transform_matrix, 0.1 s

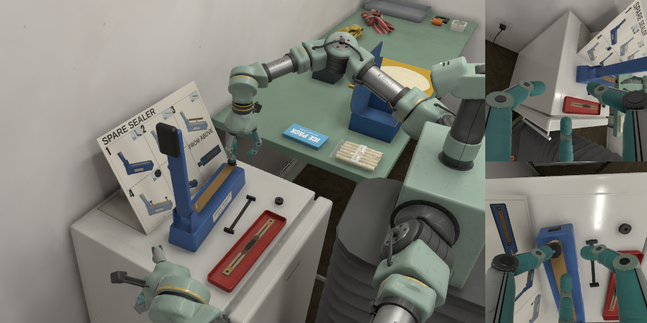R 582 -163 137, 0 0 -100, -80 60 0, 44, tips 0 -30 147, 26 15 146, -26 15 147. L 472 408 222, 53 -54 -65, 50 -42 76, 63, tips 0 40 146, 34 -20 147, -34 -20 147. Base. Camera 102 903 968, 32 -74 -59, -90 -44 6
right matrix: -0.605 -0.797 0.000 0.582 -0.797 0.605 -0.003 -0.163 0.002 -0.002 -1.000 0.137; gripper: 0.044; thumb: 0.000 -0.030 0.147; index: 0.026 0.015 0.146; middle: -0.026 0.015 0.147
left matrix: 0.684 0.498 0.533 0.472 0.728 -0.418 -0.544 0.408 -0.048 0.760 -0.648 0.222; gripper: 0.063; thumb: 0.000 0.040 0.146; index: 0.034 -0.020 0.147; middle: -0.034 -0.020 0.147
base: 0.000 0.000 0.000

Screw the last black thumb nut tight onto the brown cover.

right matrix: -0.047 -0.999 0.001 0.553 -0.999 0.047 -0.003 -0.162 0.003 -0.001 -1.000 0.138
left matrix: 0.684 0.497 0.534 0.472 0.728 -0.418 -0.543 0.408 -0.047 0.760 -0.648 0.222; gripper: 0.064
